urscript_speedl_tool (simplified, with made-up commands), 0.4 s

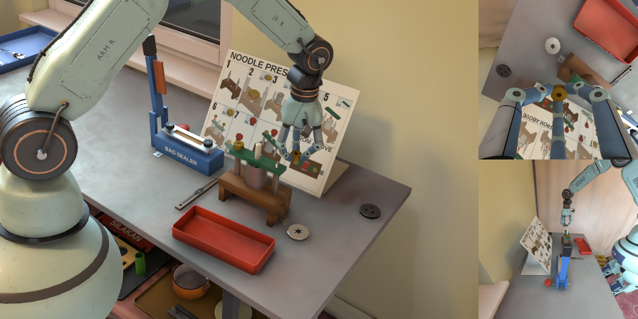R 163 647 947, 1 100 0, -86 1 51, 20, tips 0 -18 146, 16 10 146, -15 8 146. Base. Camera 1586, 3 58 82, 100 -5 0

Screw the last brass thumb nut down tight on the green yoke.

speedl(in_tool([0.030, 0.084, -0.029, -0.01, -0.01, -0.76]), a=5)
rq_move(246)
set_thumb([0.000, -0.006, 0.006])
set_index([0.005, 0.003, 0.005])
set_middle([-0.006, 0.008, 0.007])
set_base([0.000, 0.000, 0.000])
